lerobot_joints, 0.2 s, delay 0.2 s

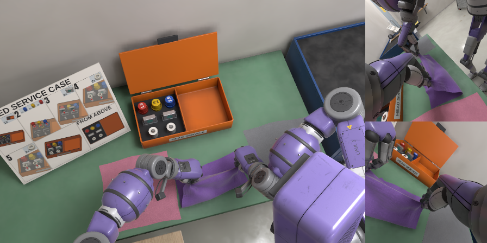R joints 107 25 -119 136 31 -95 125, 373 -41 82, 12 -1 -99, 99 -9 12, 0, tips 14 39 125, 24 48 125, 6 48 126, -10 43 56. L joints 104 58 -106 111 116 -49 -61, 382 132 89, -1 -2 -100, 13 99 -2, 0, tips 15 -40 126, 21 -52 126, 3 -49 127, -13 -47 122. Torso joints 494. Base. Camera 69 255 1300, 39 -13 -91, -38 -93 -3
{"right_j1.pos": 107.2, "right_j2.pos": 24.7, "right_j3.pos": -118.8, "right_j4.pos": 135.7, "right_j5.pos": 31.4, "right_j6.pos": -94.6, "right_j7.pos": 124.9, "right_grip.pos": 0, "right_thumb_x.pos": 14.4, "right_thumb_y.pos": 38.8, "right_thumb_z.pos": 124.8, "right_index_x.pos": 24.1, "right_index_y.pos": 47.6, "right_index_z.pos": 124.9, "right_middle_x.pos": 6.4, "right_middle_y.pos": 48.5, "right_middle_z.pos": 125.9, "right_ring_x.pos": -9.9, "right_ring_y.pos": 42.9, "right_ring_z.pos": 55.6, "left_j1.pos": 104.4, "left_j2.pos": 58.2, "left_j3.pos": -105.8, "left_j4.pos": 110.8, "left_j5.pos": 116.2, "left_j6.pos": -49.3, "left_j7.pos": -60.9, "left_grip.pos": 0, "left_thumb_x.pos": 14.6, "left_thumb_y.pos": -39.7, "left_thumb_z.pos": 126.1, "left_index_x.pos": 21.4, "left_index_y.pos": -52.1, "left_index_z.pos": 126.2, "left_middle_x.pos": 3.1, "left_middle_y.pos": -49.2, "left_middle_z.pos": 126.8, "left_ring_x.pos": -12.6, "left_ring_y.pos": -46.9, "left_ring_z.pos": 121.8, "t1.pos": 493.6, "forward.pos": 0.0, "left.pos": 0.0, "turn_left.pos": 0.0}

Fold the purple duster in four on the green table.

{"right_j1.pos": 105.0, "right_j2.pos": 20.7, "right_j3.pos": -123.9, "right_j4.pos": 133.9, "right_j5.pos": 20.3, "right_j6.pos": -100.8, "right_j7.pos": 129.1, "right_grip.pos": 0, "right_thumb_x.pos": 16.6, "right_thumb_y.pos": 55.1, "right_thumb_z.pos": 119.0, "right_index_x.pos": 21.3, "right_index_y.pos": 40.4, "right_index_z.pos": 122.1, "right_middle_x.pos": 5.4, "right_middle_y.pos": 40.5, "right_middle_z.pos": 121.6, "right_ring_x.pos": -9.9, "right_ring_y.pos": 42.1, "right_ring_z.pos": 56.2, "left_j1.pos": 102.1, "left_j2.pos": 56.0, "left_j3.pos": -105.0, "left_j4.pos": 105.8, "left_j5.pos": 117.4, "left_j6.pos": -49.6, "left_j7.pos": -64.5, "left_grip.pos": 0, "left_thumb_x.pos": 16.7, "left_thumb_y.pos": -60.9, "left_thumb_z.pos": 119.0, "left_index_x.pos": 19.9, "left_index_y.pos": -39.6, "left_index_z.pos": 121.9, "left_middle_x.pos": 4.2, "left_middle_y.pos": -42.3, "left_middle_z.pos": 123.4, "left_ring_x.pos": -12.6, "left_ring_y.pos": -47.4, "left_ring_z.pos": 121.8, "t1.pos": 493.1, "forward.pos": 0.1, "left.pos": -0.2, "turn_left.pos": 0.0}
